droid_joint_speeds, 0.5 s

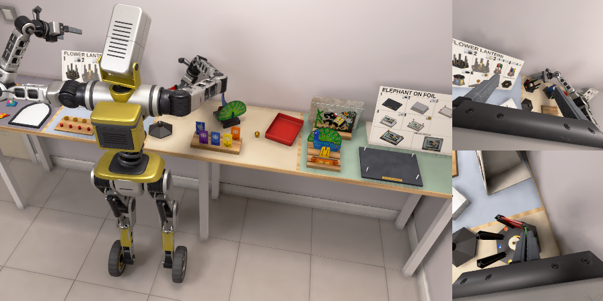R joints 76 29 -87 57 -68 61 -63, 588 -115 117, 9 55 -83, 99 -16 0, 2. L joints 5 83 59 124 -66 86 40, 324 308 529, 74 -45 -51, -26 -88 40, 110. Torso joints 460. Base. Camera -1220 -496 1376, 73 5 -69, 9 -100 3

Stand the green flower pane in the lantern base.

[0.00, 0.01, 0.00, 0.01, 0.00, 0.00, 0.00, 0.80, 0.00, 0.00, 0.00, 0.00, 0.00, 0.00, 0.00, 0.00, 0.000, 0.000, 0.000, 0.000]
